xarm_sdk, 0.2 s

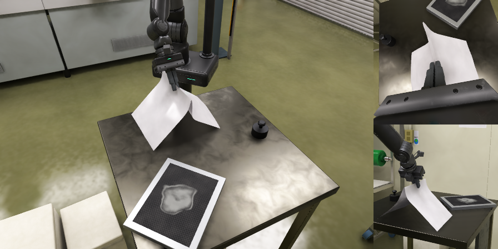R 541 201 983, 41 46 -79, 75 -66 0, 2. Camera 1316 530 1534, -71 -26 -66, -35 94 1
arm.set_servo_cartesian([540.7, 201.4, 983.1, 179.8, -37.9, 48.6])
arm.set_gripper_position(14)

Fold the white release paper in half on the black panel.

arm.set_servo_cartesian([542.6, 202.2, 1036.8, 179.3, -37.7, 49.4])
arm.set_gripper_position(22)
